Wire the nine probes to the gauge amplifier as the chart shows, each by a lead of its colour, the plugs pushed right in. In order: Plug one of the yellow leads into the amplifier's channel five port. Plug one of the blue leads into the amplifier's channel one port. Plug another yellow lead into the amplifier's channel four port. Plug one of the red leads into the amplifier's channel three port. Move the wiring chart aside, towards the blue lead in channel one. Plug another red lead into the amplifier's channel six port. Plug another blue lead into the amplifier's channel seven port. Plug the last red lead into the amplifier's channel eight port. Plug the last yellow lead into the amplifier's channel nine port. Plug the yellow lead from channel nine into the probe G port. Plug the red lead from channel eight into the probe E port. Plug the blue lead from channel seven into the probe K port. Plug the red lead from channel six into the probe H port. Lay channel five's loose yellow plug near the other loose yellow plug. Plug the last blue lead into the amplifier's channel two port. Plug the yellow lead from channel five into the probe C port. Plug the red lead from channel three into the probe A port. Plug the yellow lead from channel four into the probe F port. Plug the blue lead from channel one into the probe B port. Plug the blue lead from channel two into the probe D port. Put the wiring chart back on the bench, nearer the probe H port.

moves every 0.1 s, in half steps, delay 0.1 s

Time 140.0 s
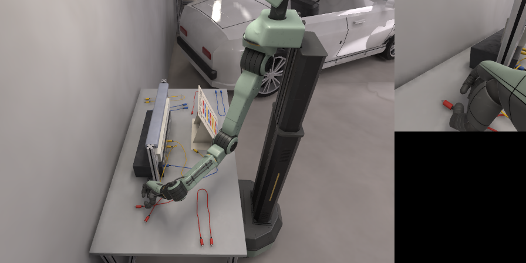C542 R430775425447582479464500593013t522534628i523579631m508552590r487548580e531720474

R476528490500504500500
R470540488500504500500
R474540490
R486530494
R496518498
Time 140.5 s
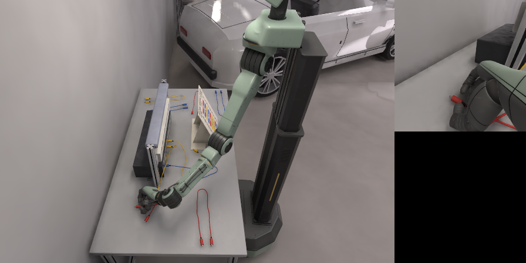C542 R424783422446582481466500594013t522534628i523579631m508552590r487548580e523713467

R500506500
hold
hold
R502506502502500494500r500500499
R502504500502500488500
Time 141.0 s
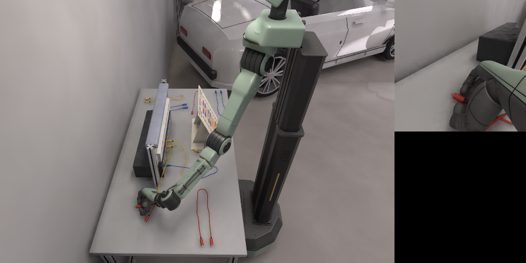C542 R423785422446582481466500594013t522534628i523579631m508552590r487548580e522712465

R500504500
R500502500500500498500
hold
R500502500t499503500i500497500
Rt499504500i500495500r500500501
